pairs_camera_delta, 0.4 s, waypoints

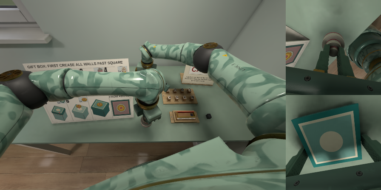R 23 -102 714, 0 58 81, 98 17 -12, 110. L 16 93 451, 1 58 81, 45 73 -52, 17. Base. Head -18 54. Camera 1340, 0 -58 -81

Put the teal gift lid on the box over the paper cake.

R: position x=-1 y=+2 z=+2 rotation rx=+0.4 ry=+0.0 rz=+0.0 | L: position x=+0 y=-1 z=-2 rotation rx=-0.2 ry=-0.2 rz=+0.1 grip=-2 | base forward=+0 left=+0 turn_left=+0.0
